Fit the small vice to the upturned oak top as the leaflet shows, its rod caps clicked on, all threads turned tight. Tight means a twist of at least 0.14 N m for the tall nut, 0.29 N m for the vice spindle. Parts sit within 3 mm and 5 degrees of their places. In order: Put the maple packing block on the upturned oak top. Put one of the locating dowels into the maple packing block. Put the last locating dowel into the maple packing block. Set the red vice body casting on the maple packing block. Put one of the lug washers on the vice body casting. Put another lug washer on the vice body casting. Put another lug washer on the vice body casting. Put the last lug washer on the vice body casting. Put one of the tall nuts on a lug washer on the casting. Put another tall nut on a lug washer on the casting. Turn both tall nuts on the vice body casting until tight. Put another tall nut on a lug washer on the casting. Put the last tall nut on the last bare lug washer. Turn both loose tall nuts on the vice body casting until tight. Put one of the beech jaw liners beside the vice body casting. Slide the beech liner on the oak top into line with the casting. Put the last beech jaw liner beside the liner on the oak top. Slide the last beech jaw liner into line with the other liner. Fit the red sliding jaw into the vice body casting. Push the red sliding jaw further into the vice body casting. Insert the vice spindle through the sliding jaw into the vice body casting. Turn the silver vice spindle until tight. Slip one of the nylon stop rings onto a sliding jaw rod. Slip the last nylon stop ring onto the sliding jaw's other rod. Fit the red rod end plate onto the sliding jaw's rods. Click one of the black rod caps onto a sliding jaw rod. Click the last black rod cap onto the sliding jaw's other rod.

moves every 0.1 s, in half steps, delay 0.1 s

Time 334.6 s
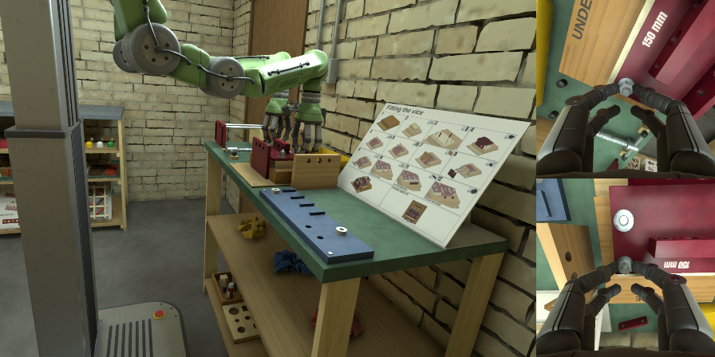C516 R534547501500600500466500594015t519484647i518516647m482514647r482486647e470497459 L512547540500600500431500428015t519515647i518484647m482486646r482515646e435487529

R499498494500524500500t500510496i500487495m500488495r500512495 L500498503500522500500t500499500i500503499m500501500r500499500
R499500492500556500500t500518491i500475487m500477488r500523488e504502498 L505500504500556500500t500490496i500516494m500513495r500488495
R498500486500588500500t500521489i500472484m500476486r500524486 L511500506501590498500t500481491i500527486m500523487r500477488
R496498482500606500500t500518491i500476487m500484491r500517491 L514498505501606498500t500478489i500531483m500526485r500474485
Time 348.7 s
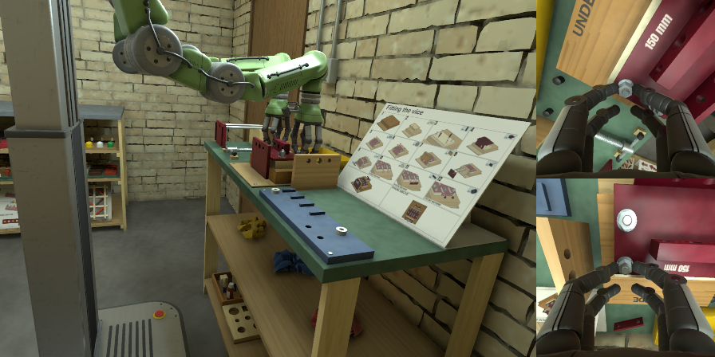C516 R534548501500600500459500591016t518484647i518516647m482515647r482485647e470500459 L512549540501600499437500423016t518515647i518484647m482485647r482515647e435487529

Rt501500500i500499500m500495500r500505500 Lt500499500m500505500r500494500
Rm500495500r500505500 Lm500505500r500494500
Rt500500499m500495500r500505500 Lm500505500r500494500
Rm500495500r500505500 Lm500505500r500495500
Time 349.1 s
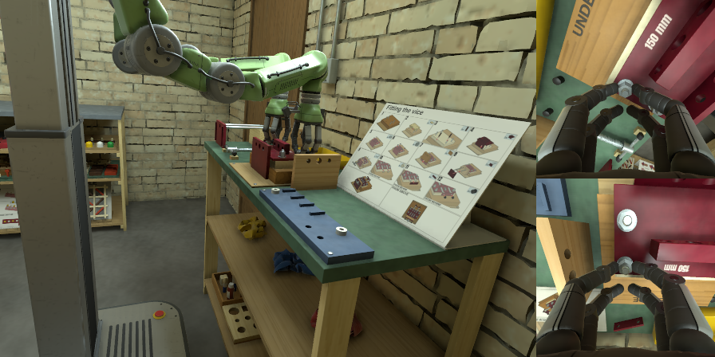C516 R534548501500600500459500591016t519484647i518516647m482510647r482490647e470500459 L512548540501600499437500423016t518515647i518483647m482490647r482509647e435487529

Rm500495500r500505500 Lt500498499i500502499r500498499
Rt500510496i500486494m500488494r500512494 Lt500489496i500516494m500513494r500486493
Rt500519491i500472486m500476485r500524485 Lt500480490i500528486m500525484r500474483
Rt500526486i500463478m500467476r500533476 Lt500474486i500537478m500533476r500466476
Rt500525487
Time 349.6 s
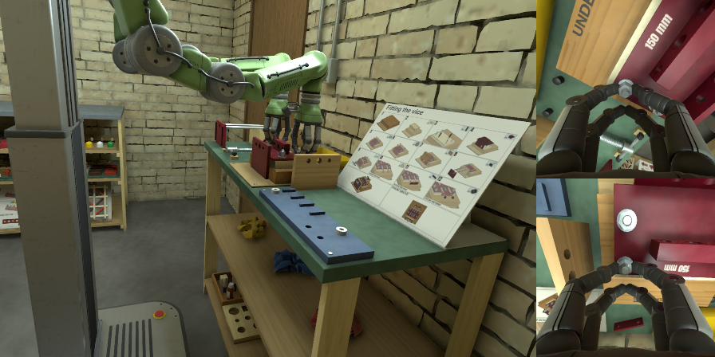C516 R534548501500600500459500591012t518486646i518514646m482505646r482495646e470500459 L512549540500600499437500423012t518513646i518485647m482494646r482505646e435487529

Rm500469478r500531478 Li500535479m500532478
Ri500465479
Rm500469479
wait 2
R497498498500510500500 L499496502500510500500
R498498496500520500500 L500496503500520500500
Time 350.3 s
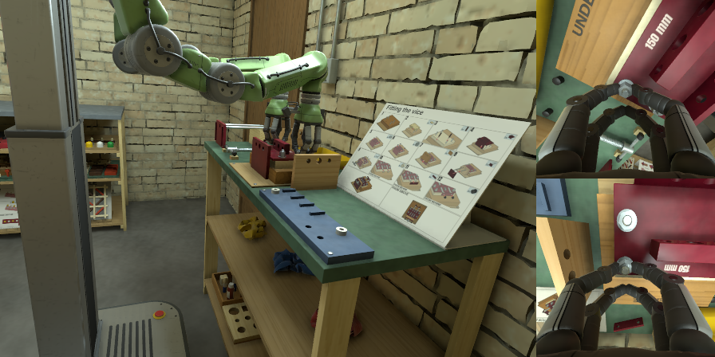C516 R534548501500600500459500591011t518487646i518513646m482505645r482495645e470501459 L512549540500600500436500423011t518512646i518486646m482495645r482504645e435487529

R499498494500528500500 L500498503500528500500
R499498494500534500500 L502498504500534500500
R499498494500536500500 L502496504500536500500
R498498493500536500500 L503496502501536498500
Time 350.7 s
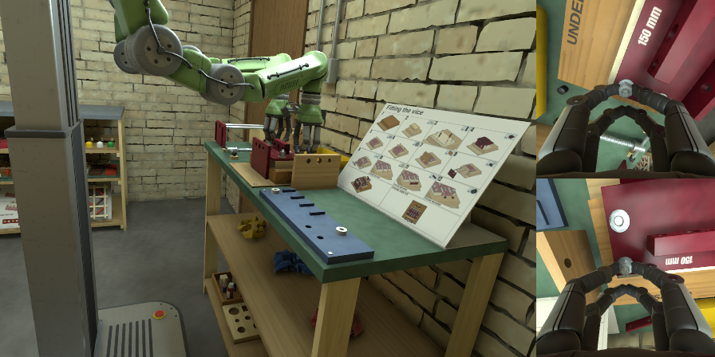C516 R534548500500600500480500598011t518487646i518513646m482505645r482495645e470502459 L513549540500600499421499439011t518513646i518486646m482495645r482504645e436488529

R498496493500538500500 L503498502501538498500
R498496493500538500500 L503496502500538500500
R498498493500538500500 L503496502500538500500
R498498493500538500500 L504496501498538499500
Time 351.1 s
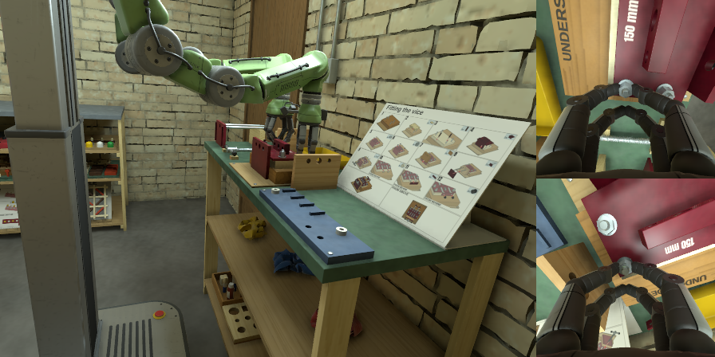C516 R534548499500600500507500600011t518487646i518513646m482505645r482495645e470503458 L514549541500600500407500463011t518513646i518486646m482495645r482504645e437489530

R498496493500536500500 L504496501498536499500
R496496495500534500500 L504496501501534498500
R496498495500534500500 L504496501501534498500
R495498494500532500500 L503496500500534500500
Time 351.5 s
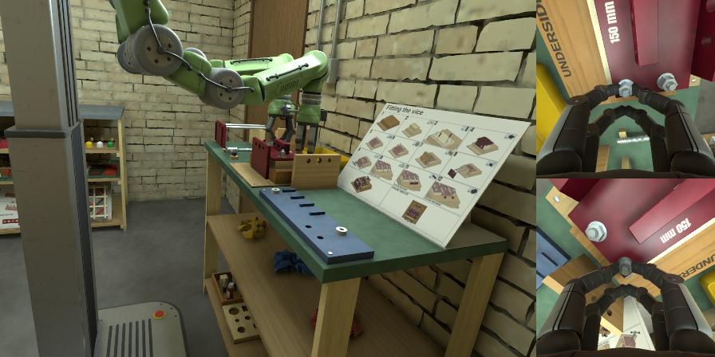C516 R534548498500600500530500595011t518487646i518513646m482505645r482495645e470504458 L515549541500600500401500485011t519513646i518486646m482495645r482504645e438489530

R495496494500532500500 L503496500500532500500
R496498495500528500500 L503496500500528500500
R497498498500518500500 L501496498498518499500
R497496498i499465479
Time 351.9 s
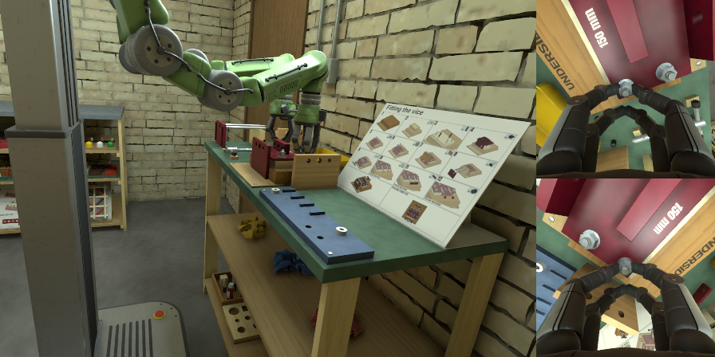C516 R533548497500600500551500586011t518487646i518513646m482505645r482495645e470505457 L516549541500600500400500508011t519513646i518486646m482495645r482504645e439490530

Ri499465479
Ri498465479
R498498499500502500500i498465479
R497498498500510500500i498465479 L501496498501508498500
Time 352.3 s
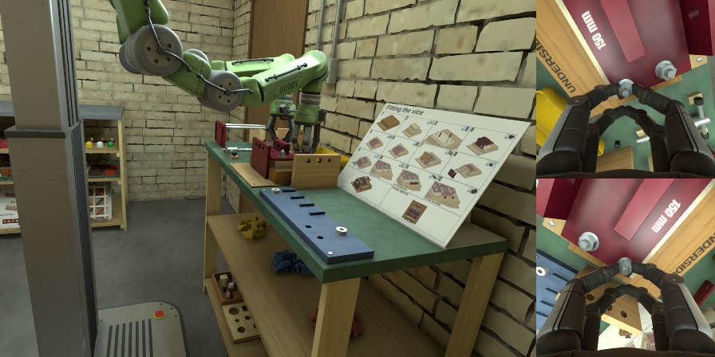C516 R533548497500600500554500584011t518487646i518513646m482505645r482495645e470505457 L516549541500600499401500511011t519513646i518486646m482495645r482504645e439490530

R496496495500518500500i498465479 L503496500501518498500
R496498495500522500500i498465479 L503496500500524500500
R496498495500524500500i498465479 L503496500500524500500
R496496495500524500500i498465479 L503496500500524500500
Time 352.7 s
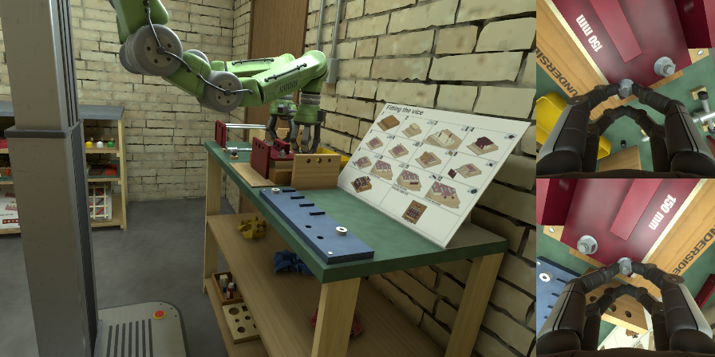C516 R533548497500600500564500577011t518487646i518513646m482505645r482495645e469506457 L517549541500600500403500524011t519513646i518486646m482495645r482504645e440490530

R496498495502524501500i498465479 L503496500500524500500
R496498495502524501500i498465479 L504496498500522500500
R496496495500524500500i498465479 L502496497500522500500
R496496495500524500500i497465479 L502496497498524499500i501535479
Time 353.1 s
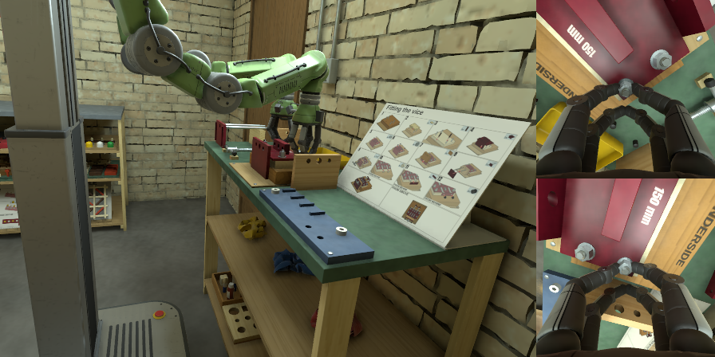C516 R532548496500600500575500567011t517487646i518513646m482505645r482495645e469506457 L517549541500600500407500538011t520513646i518486646m482495645r482504645e441490530

R495496496500524500500i497465479 L502496497500526497500i501535479
R495496496500524500500i497465479 L502496497501524498500i501535479
R495498496500524500500i497465479 L502496497500524500500i502535479
R496498495500524500500i497465479 L502496497500524500500i502535479
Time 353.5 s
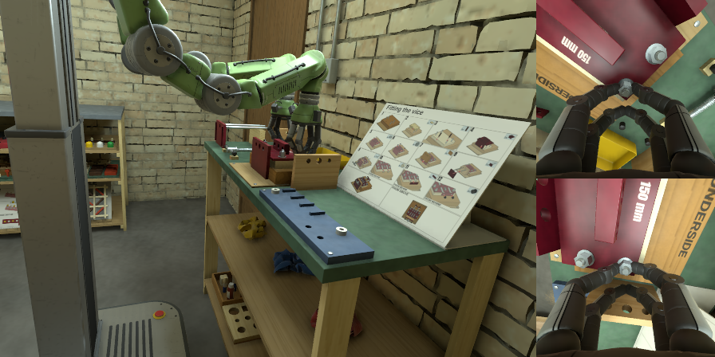C516 R532548496500600500585500553011t517487646i518514646m482505645r482495645e469507456 L518549541501600500415501553011t520513646i518486646m482495645r482504645e441491530

R495496496500524500500i497465479 L502496497500524500500i502535479
R494496495500524500500t502524488i497465479 L502496497500524500500i502535479
R495498496500522500500i496465479e500498500 L501496496500524500500i502535479e507508500
R496498495500514500500i496464479 L501496496500516500500i502535479
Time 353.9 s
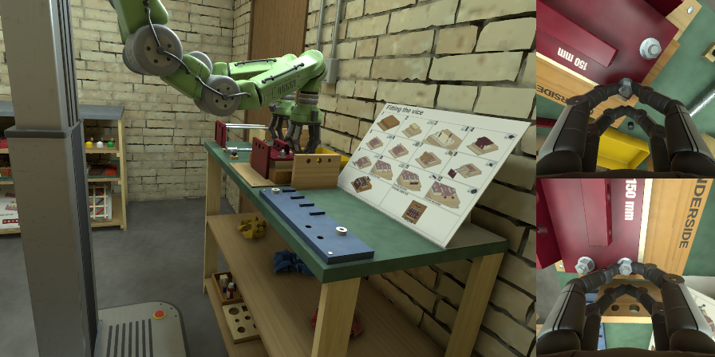C516 R531548496500600500593500536011t517487646i518514646m482505645r482495645e468508456 L519549540500600500426500567011t521513646i518486646m482495645r482504645e442492530

Rt503525487i496465479 Li503535479
R498498496500504500500i496464479 Lt497474486i503535480
Rt502524487i496464479 Li503535480
Ri496464479 Li503535480
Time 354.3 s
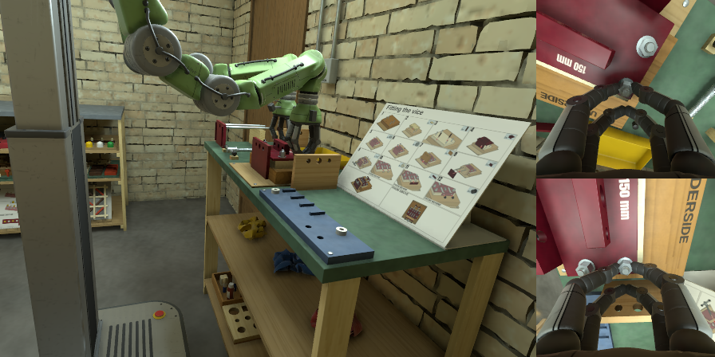C516 R531548495500600500594500533011t518487646i518514646m482505645r482495645e468508456 L519549540500600500429500571011t520513646i518486646m482495645r482504645e442492530

Ri495464478 Li504535480
Ri495464478 Li504535480
Rt501519491i497472485m500476485r500525485 Lt498480490i503527486m500525485r500474484
Rt500507497i499490496m500491496r500509496 Lt499493498i501510497m500509496r500491496
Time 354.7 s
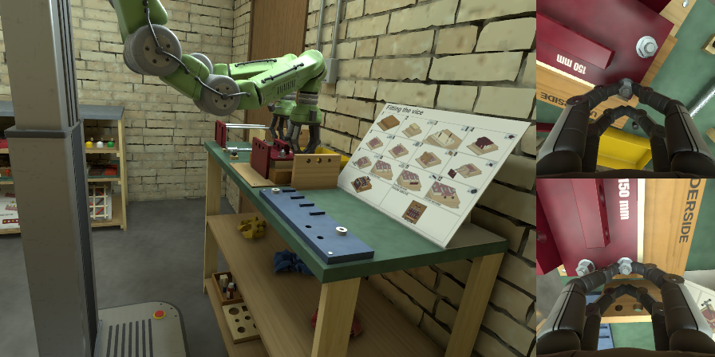C516 R531548495500600500595500532011t518487646i518514646m482505645r482495645e468508456 L519549540500600500429500571011t520513646i518486646m482495645r482504645e442492530

Rt500499500i500501500m500501500r500499500 Lt500501500i500499500m500499500r500501500
Rt500499500i500501500m500501500 Lt500501500m500499500
Rt500498500i500501500m500501500r500499500 Lt500501499i500498499m500499499r500502499
Rt500498500i500501500m500501500r500498500 Lt500501499i500498499m500499499r500502499
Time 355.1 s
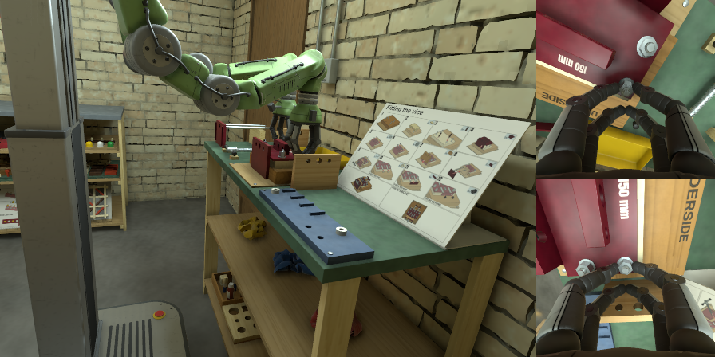C516 R531548495500600500595500532015t517485646i518516647m482507646r482493646e468508456 L519548540500600500430500571016t520516647i518484647m482493646r482506646e442492530

R497496500t501495500i500504500m500506500r500493500 L497498500500502500500t500504499i500494500m500493500r500507500
R497480500t501495500i500505499m500510500r500490500 L497486500t499505500i500495501m500490501r500511501
R497462500t501497500i500503499m500510500r500490500 L496474499500500500500i500498501m500490501r500510501
R497454498t500501500i500500499m500507501r500493501 L494462501500498500500t499501500r500507501
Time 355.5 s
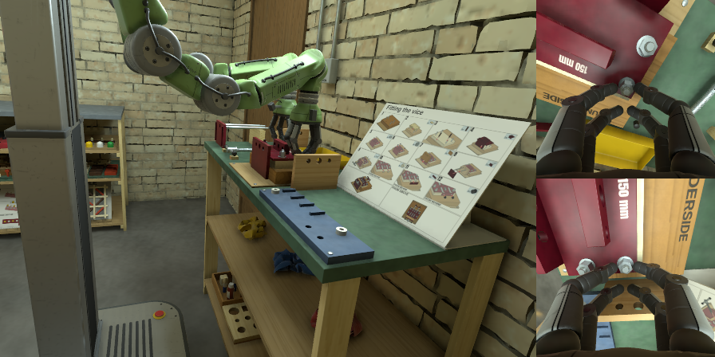C516 R531547495500600500595500532023t518480646i518519647m482511646r482488646e468507456 L519547540500600500430500572024t520520646i518480646m482488646r482512646e442492530

R497458498i500499500m500504501 L491458506500496500500t499498500
R498474499t500501500 L484458515500490500500
R498490499 L473464522500486500500
L472472524500486500500
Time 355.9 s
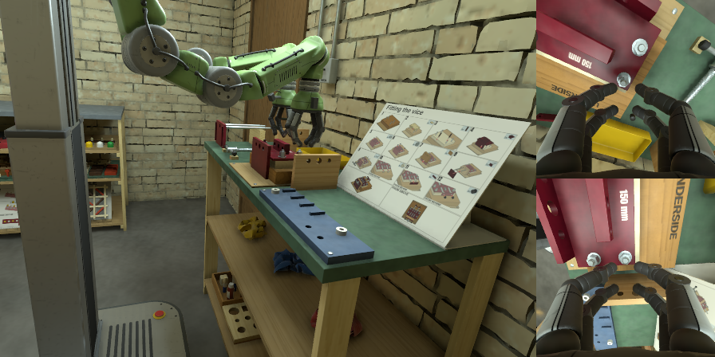C516 R531539495500600500595500532023t518481646i518520646m482518647r482481647e469503457 L518539542501600500428501569024t519520647i518480647m482481646r482519647e441488530

R497498500 L478480519500490500500
Re498490496 L487490510
L495496504500498503500
L498498499
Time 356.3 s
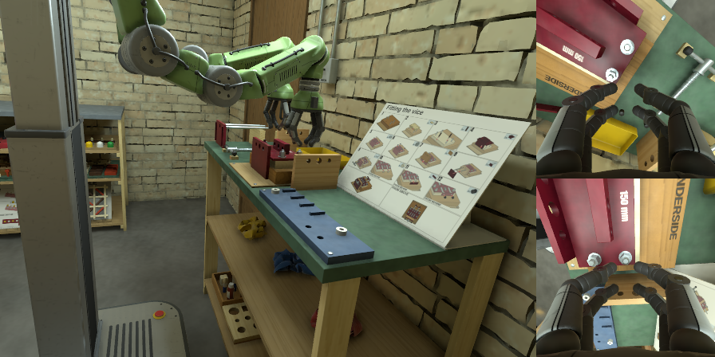C516 R531539495500600500595500532023t518481646i518520646m482519647r482481647e469502457 L513535546501600500423501564023t518519647i518480647m482481646r482519647e438487532

hold
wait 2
Lm500499500r500501500
Lt500508503i500492503m500492503r500508503
Lt500526505i500475505m500474505r500526505
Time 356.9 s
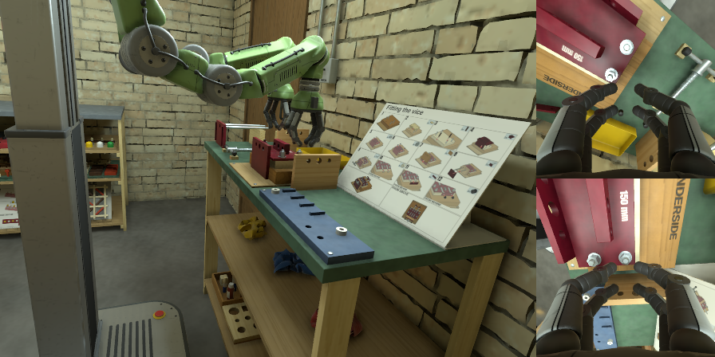C516 R531539495500600500595500532023t518481646i518519646m482519647r482481647e469502457 L513535546500600500422500563023t518519647i518480647m482481646r482519647e439486532

Lt500544502i500459502m500461503r500543502
Lt500545498i500456498m500457499r500544498
Lt500529496i500466495m500466495r500534495
Lt500515496
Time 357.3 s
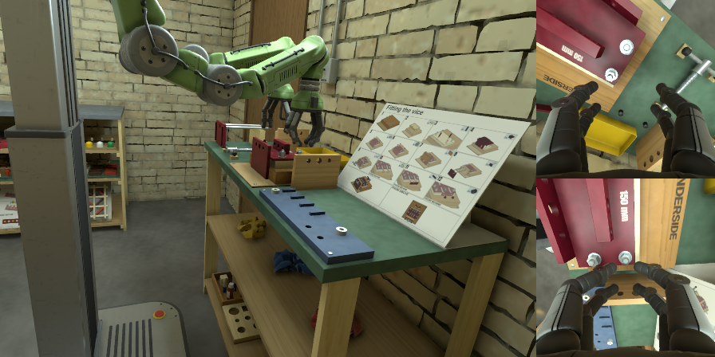C516 R531539495500600500595500532023t518481646i518519646m482519647r482481647e469502457 L513535546500600500423500563099t518559651i518445651m482446651r482556651e439486532

Lt500506497
Lt500504499r500502499
hold
Rm500501500r500499500 Lt500499500
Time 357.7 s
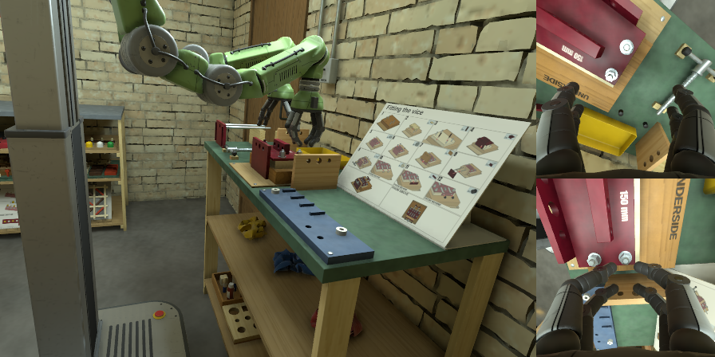C516 R531539495500600500595500532023t518481646i518519646m482519647r482481647e469502457 L513535546500600500423500563126t518575646i518426647m482427647r482574647e439486532

Rt500492503i500508503m500508502r500492502
Rt500477505i500525505m500526505r500474505
Rt500459503i500542503m500543502r500457502
Rt500456498i500543498m500546498r500454498
